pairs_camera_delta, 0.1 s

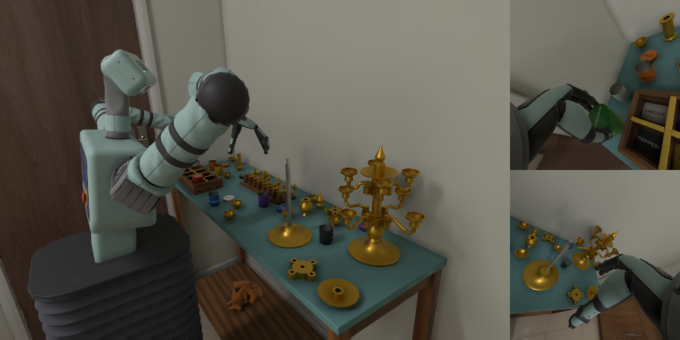R -19 -55 891, 7 94 33, 99 -4 -9, 81, tips 13 -10 103, 18 89 104, 3 90 105. L -387 -89 1659, 7 93 35, 0 35 -94, 42, tips 12 -12 105, 18 -67 105, 3 -67 105. Base. Camera 580, -6 -94 -33

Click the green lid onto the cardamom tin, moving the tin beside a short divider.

R: position x=+1 y=+0 z=+1 thumb thumb_x=+0 thumb_y=+0 thumb_z=+0 | L: position x=+23 y=+5 z=-41 rotation rx=-0.4 ry=+5.6 rz=+2.1 grip=-15 thumb thumb_x=+2 thumb_y=-22 thumb_z=-4 index index_x=-1 index_y=+15 index_z=-2 middle middle_x=+1 middle_y=+8 middle_z=-2
